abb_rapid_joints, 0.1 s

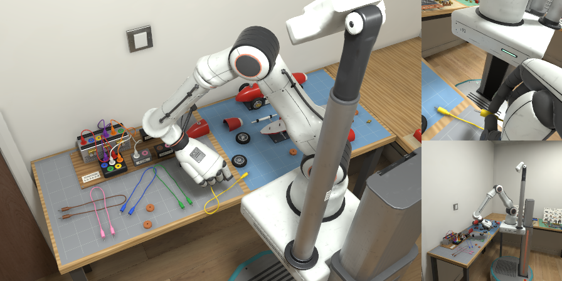R joints -37 31 113 -154 -93 60, 346 153 106, 9 -36 -93, -97 -24 0, 0, tips 25 52 154, 26 78 156, 10 64 89, -14 61 80, -31 59 72. Torso joints 579. Base. Camera -446 677 1269, 58 -36 -73, -54 -84 -1
MoveAbsJ [-37.4,31.2,113.2,-154.1,-92.8,59.5], vmax, fine, tool0;
g_MoveTo 0.0;
Set_thumb [24.5,52.2,154.1];
Set_index [26.3,77.6,156.4];
Set_middle [9.6,64.1,88.7];
Set_ring [-14.3,61.0,79.6];
Set_little [-31.4,58.9,72.4];
Set_torso [579.1];
Set_base [0.0,0.0,0.0];

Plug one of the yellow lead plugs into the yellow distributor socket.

MoveAbsJ [-37.5,31.3,113.1,-154.1,-92.9,59.7], vmax, fine, tool0;
g_MoveTo 0.1;
Set_thumb [25.8,56.3,153.1];
Set_index [27.0,73.6,155.4];
Set_middle [9.6,64.1,89.7];
Set_ring [-14.6,61.2,79.2];
Set_little [-30.8,58.9,72.4];
Set_base [8.0,52.7,0.0];
